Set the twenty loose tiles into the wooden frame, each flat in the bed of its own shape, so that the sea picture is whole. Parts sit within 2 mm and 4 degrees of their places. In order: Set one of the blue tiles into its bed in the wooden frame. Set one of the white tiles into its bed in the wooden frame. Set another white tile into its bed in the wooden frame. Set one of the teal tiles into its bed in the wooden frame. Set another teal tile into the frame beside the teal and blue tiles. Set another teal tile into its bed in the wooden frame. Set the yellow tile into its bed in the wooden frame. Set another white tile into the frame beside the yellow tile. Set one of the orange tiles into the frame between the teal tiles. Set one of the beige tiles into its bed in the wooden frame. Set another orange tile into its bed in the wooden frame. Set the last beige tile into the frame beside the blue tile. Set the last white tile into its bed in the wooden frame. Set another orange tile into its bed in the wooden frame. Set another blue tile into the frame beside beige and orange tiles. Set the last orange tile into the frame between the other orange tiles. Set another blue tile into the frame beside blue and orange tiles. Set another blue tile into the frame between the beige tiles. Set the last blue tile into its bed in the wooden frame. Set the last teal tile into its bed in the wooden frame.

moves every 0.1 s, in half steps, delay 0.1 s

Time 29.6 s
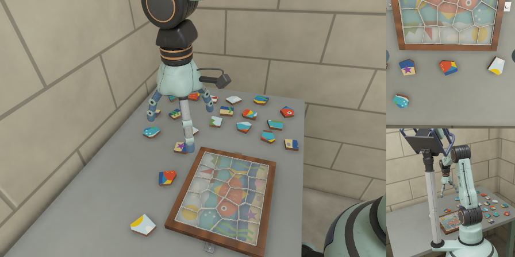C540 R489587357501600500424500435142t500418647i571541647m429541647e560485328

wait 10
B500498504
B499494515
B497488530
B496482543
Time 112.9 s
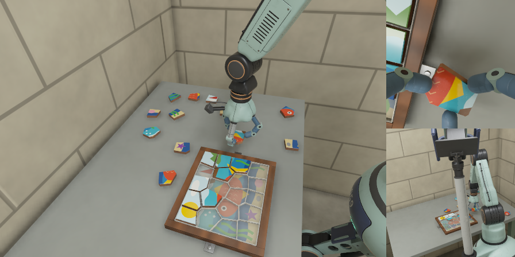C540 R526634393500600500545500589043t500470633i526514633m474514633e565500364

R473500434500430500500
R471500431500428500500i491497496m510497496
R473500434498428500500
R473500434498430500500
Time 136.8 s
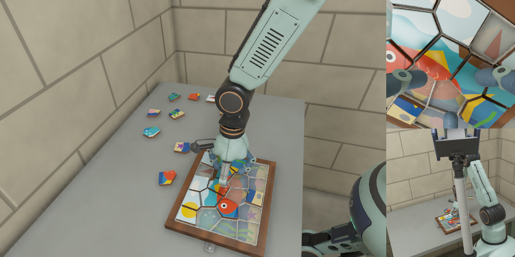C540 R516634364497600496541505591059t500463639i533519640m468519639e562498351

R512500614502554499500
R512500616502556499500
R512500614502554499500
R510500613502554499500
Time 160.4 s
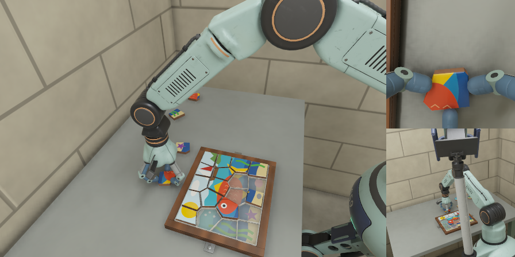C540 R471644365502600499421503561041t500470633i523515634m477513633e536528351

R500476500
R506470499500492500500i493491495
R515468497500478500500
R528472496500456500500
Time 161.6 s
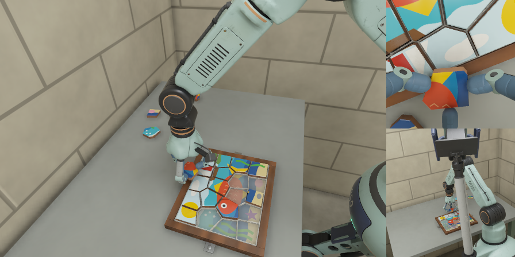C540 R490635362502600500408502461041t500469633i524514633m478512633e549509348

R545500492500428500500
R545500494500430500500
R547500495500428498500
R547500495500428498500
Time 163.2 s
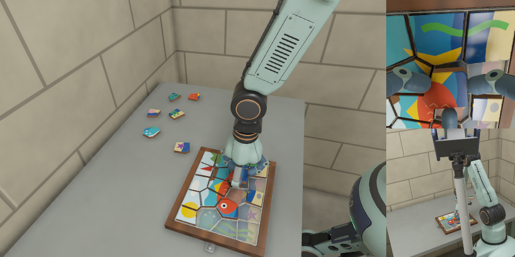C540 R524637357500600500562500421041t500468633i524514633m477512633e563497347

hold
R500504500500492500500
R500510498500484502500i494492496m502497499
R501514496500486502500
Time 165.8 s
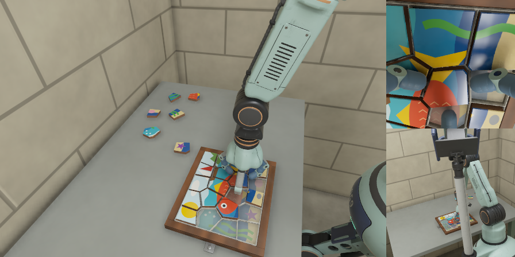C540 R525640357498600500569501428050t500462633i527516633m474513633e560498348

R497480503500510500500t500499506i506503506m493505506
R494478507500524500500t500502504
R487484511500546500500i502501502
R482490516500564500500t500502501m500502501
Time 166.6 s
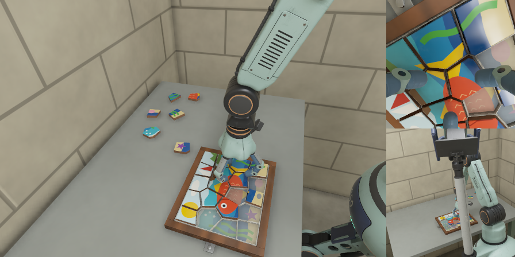C540 R519635362499600501508501400059t500464638i533519639m468519639e561498349

R479500520500576500500
R479500520502576500500
R481500518500574498500
R479500518500576500500
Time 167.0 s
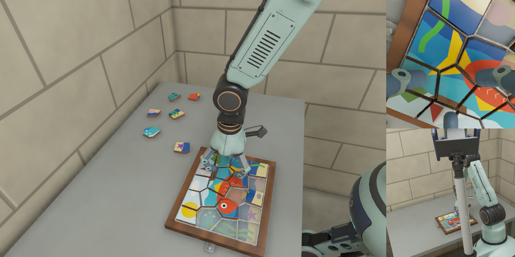C540 R515635366500600502453502412059t500462639i533519639m468519639e559500350

R477500519500576500500
R479500520500576500500
R481500520500576500500
R479500520500576500500
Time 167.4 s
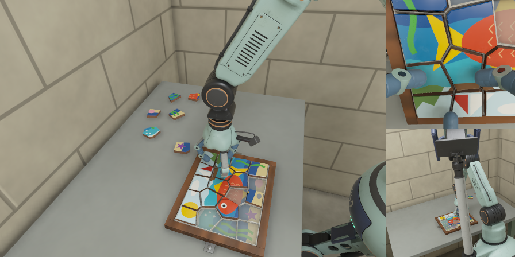C540 R510635370502600502412503452059t500462639i533519639m468519639e557503353

R479500518500574500500
R479500518500574500500
R479500520500574500500
R481502520500576500500
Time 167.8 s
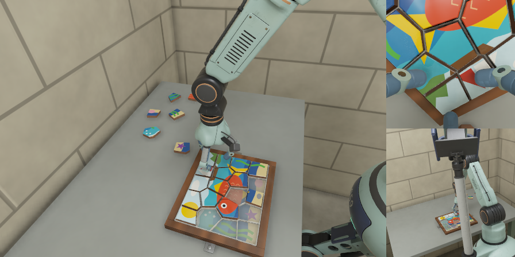C540 R505635374503600500400503507059t500462639i533519639m468519639e554506355

R479502520500576500500
R479500520500574500500
R481500520500574500500
R481500520498576500500
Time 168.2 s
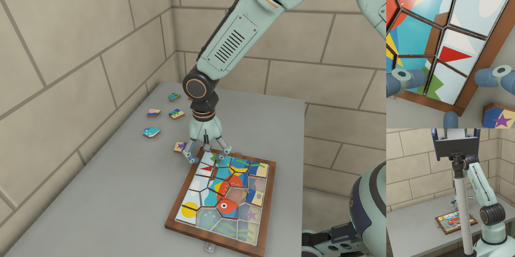C540 R501635379504600499420504560059t500462639i533519639m468519639e552509357

R479500520498576501500
R479500520500576502500
R479500520500574500500
R481500518500574500500
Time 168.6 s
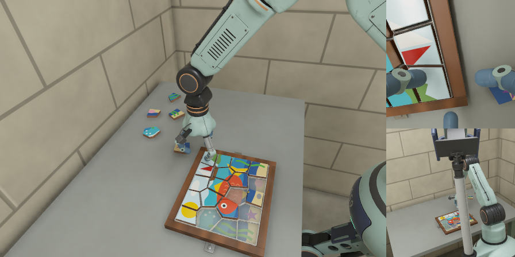C540 R497635383502600496459504591059t500462639i533519639m468519639e551511360

R481500520500574500500
R479500520500574502500
R479500520500576502500
R479500520500576502500
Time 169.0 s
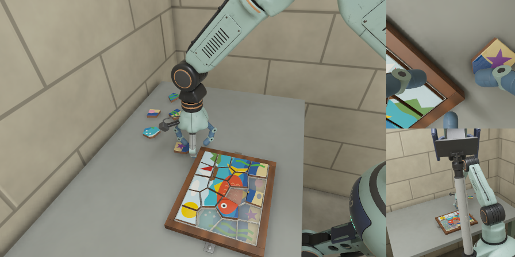C540 R492635387499600496521504598059t500462639i533519639m468519639e549514362

R481500518498576500500
R481502518500574502500
R479506520500574502500
R479508520500576502500
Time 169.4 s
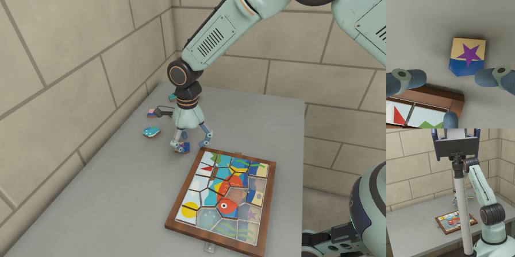C540 R487636391497600496571505571059t500462639i533519639m468519639e548517364

R479510518500576500500
R482512516500572500500
R485510513500554502500
R490506508500534502500
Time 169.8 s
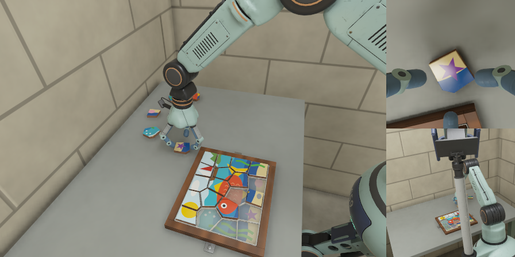C540 R483638395495600498597505523059t500462639i533519639m468519639e546521366

R497504503500516500500
hold
R500500500
hold
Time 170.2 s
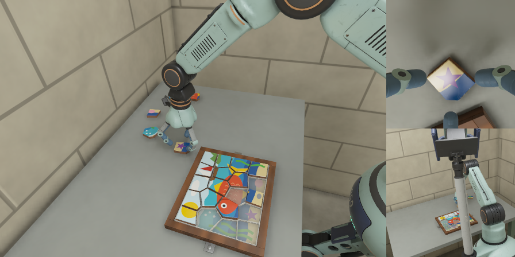C540 R482639396495600499599506512059t500462639i533519639m468519639e545522366

hold
R500510498
R500520498
R499524498
R498520500
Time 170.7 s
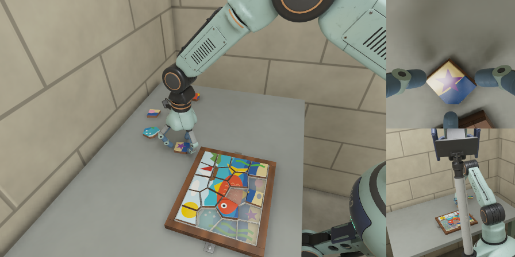C540 R482642396495600499599506513059t500462639i533519639m468519639e544523366

R500516500
R500512500
hold
hold
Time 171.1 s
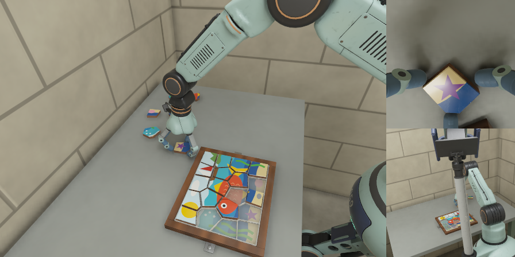C540 R482645396495600499599505513059t500462639i533519639m468519639e544525367

Rt500502498i496497494m504497494
Rt500505494
Rt500505494i496498494m504498494
Ri496498498m504498498
Ri496498499m504498499
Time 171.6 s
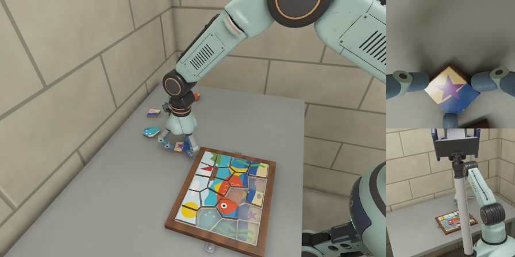C540 R482645396495600499599506513049t500467634i528516633m472516633e544525367

Rt500501499i495498500m504498500
Rt500501500i500501500m500500499
Rt500501502i497499498m503498498
Rt500503502i495497497m505497497
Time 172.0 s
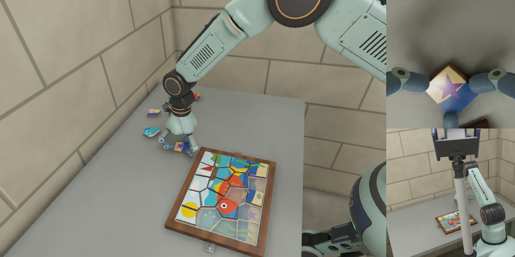C540 R482645396495600499599506513047t500467634i527515633m473515633e544525367

Rt500503501m506497498
Rt500504498i494496497m506497498
Rt500505497i493496497m507496498
Rt500506497i492496497
hold
R500500500
R500496500
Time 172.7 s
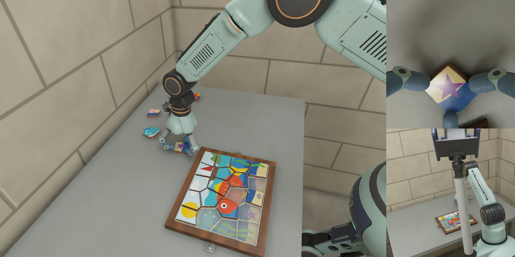C540 R482644396495600498599505513046t500467635i526514633m474515632e544525367

R500492500
R500488500t500506497m508495497
R500482500
R500476498500498500500
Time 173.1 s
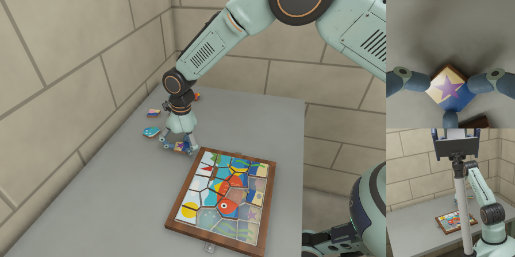C540 R482642396494600499599506513046t500468634i525513633m473515634e544523366

R506470491500490500500m509494495
R512466482502478500500
R522472468502456500500
R533482454500436498500
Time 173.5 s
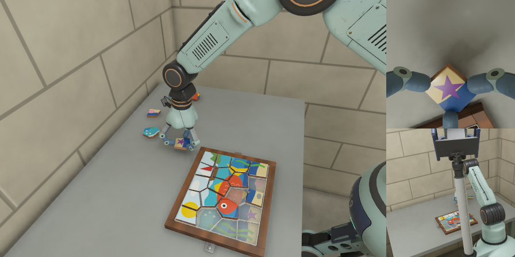C540 R484636393494600499597506525046t500468634i525513633m473515634e548517363

R537492449500428498500
R537496447500428498500i493498498
R537500447500428498500
R537500447500428500500
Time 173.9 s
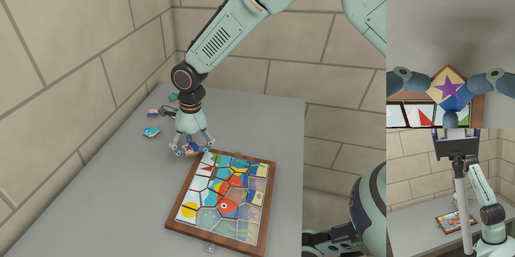C540 R491634383496600497574505567046t500468634i525513633m473515634e551511359

R538500445500426500500
R537500449500428498500
R537500447500428498500
R539500448500426498500
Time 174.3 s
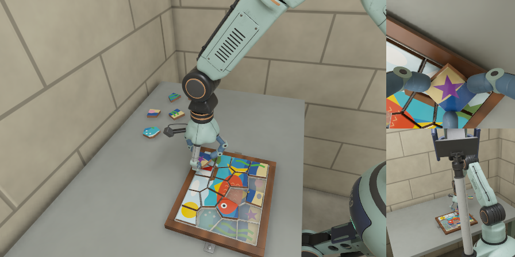C540 R500634370499600496522504598045t500468634i525513633m473515634e554505353

R537500447500426500500
R537500447500428500500
R538500445500428498500i493499497
R538500445500426498500
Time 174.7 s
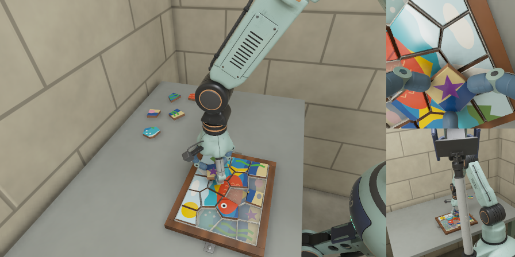C540 R509634358501600496467504594045t500468634i525513633m473515634e557501347

R537500447500426500500
R537500447500426500500
R540502446498428500500
R540504446498428500500
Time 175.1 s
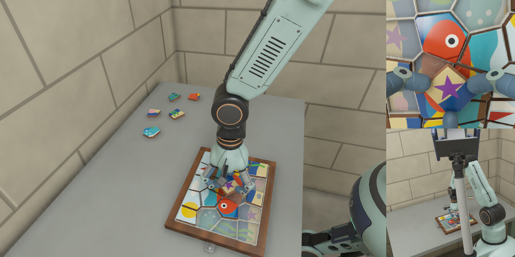C540 R517635347502600498421503562046t500468634i525514633m473515634e561497342

R537506447500428500500
R537506449500430500500
R528504461500448500500i494500498m509493496
R516504475500468500500
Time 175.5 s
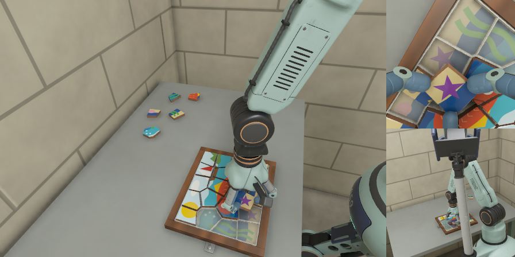C540 R525636336503600499401503515046t500468634i525514633m473515634e562495337

R507502489500486498500
R502500499499496498500
hold
hold
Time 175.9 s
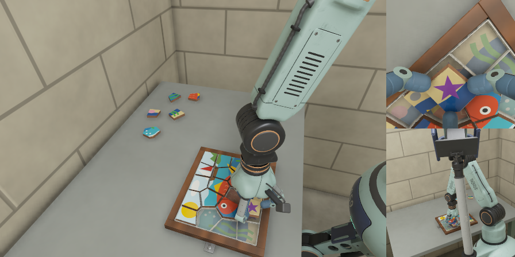C540 R527636334504600499400504504045t500468634i525514633m472515634e562495336

R500506498501500502500
R501512496501498506500
R501514496
R500514500501500502500
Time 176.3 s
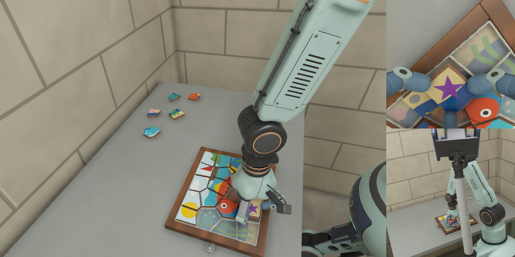C540 R527638333501600499400501503045t500468634i525514633m472515634e561496336

R500514500
R500512500
R500508500
R500504500t500504498i496500499m507495496
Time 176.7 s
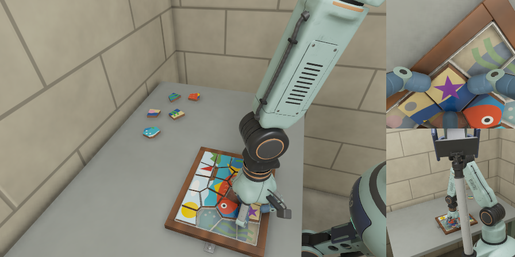C540 R527641333501600500400501503046t500468634i525514633m472515634e559498336

Rt500501500i499500500m502498499
Rt500499501i501500500m499501501
Rt500497504i503501500m497501504
Rt500497503
Rt500499500m498501503
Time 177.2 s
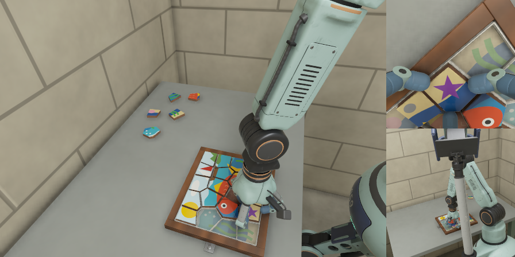C540 R527641333501600500400501503050t500466637i527515633m470516637e559498336

Rt500501498i501501500
Ri503503503m501500498
Rt500500499i503502503
Rt500499501
hold
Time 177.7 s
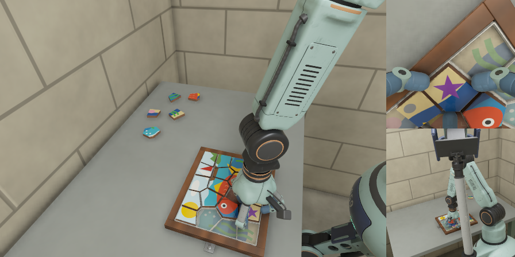C540 R527641333501600500400501503053t500466636i530517636m470517636e559498336

Rt500499501m499501500
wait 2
R500492500
R500484500
R500470500
R500460500
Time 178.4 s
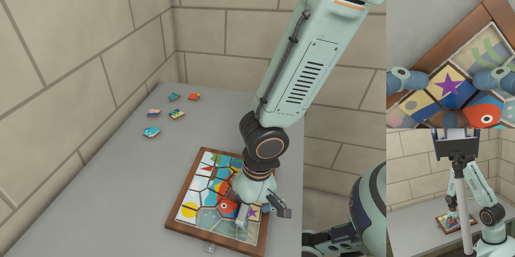C540 R527639333501600500400501503054t500465636i530517636m470517636e560497336

R500458500
R500460500
R500470500
R500480500
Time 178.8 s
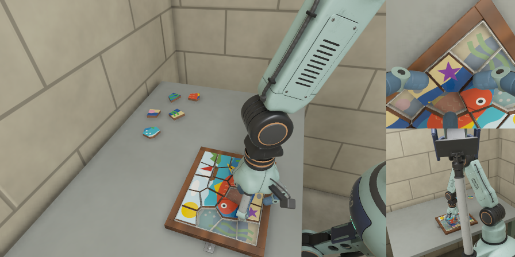C540 R527630333500600500400500503054t500465636i530517636m470517636e569491335

R500490500
hold
hold
hold
B501499500
